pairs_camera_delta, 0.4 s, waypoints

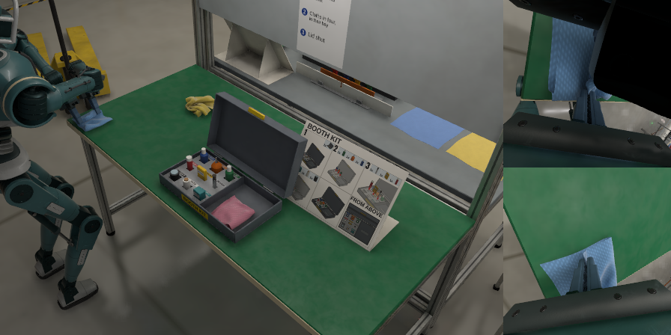R -705 -257 2238, 33 89 31, 68 1 -74, 3. L -767 -207 2182, 40 84 37, 68 -1 -73, 3. Base. Camera 2094, 1 -76 -65

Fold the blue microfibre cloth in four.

R: position x=-1 y=+2 z=+3 rotation rx=-0.1 ry=+0.1 rz=-0.4 grip=+1 | L: position x=-1 y=+2 z=+3 rotation rx=-0.2 ry=+0.2 rz=-0.2 grip=+1 | base forward=+0 left=+0 turn_left=+0.0
